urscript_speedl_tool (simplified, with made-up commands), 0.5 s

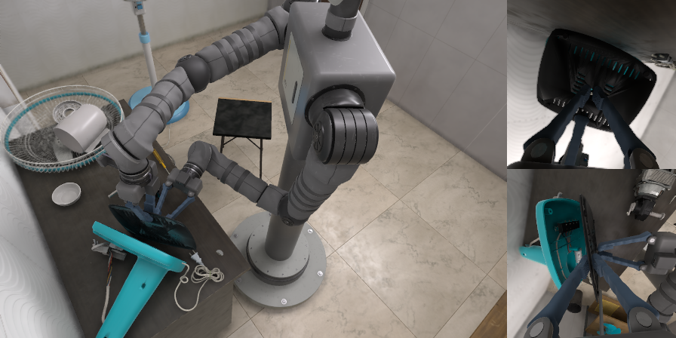R -223 741 415, -2 100 -7, 28 7 96, 2. L -210 819 436, -41 12 -90, 91 7 -40, 5. Camera 1675, 5 79 61, 100 -7 0

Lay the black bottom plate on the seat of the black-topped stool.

right: speedl(in_tool([0.000, 0.000, -0.001, 0.00, 0.00, 0.00]), a=5)
right: rq_move(255)
left: speedl(in_tool([-0.009, 0.000, -0.060, 0.00, 0.00, 0.00]), a=5)
left: rq_move(255)
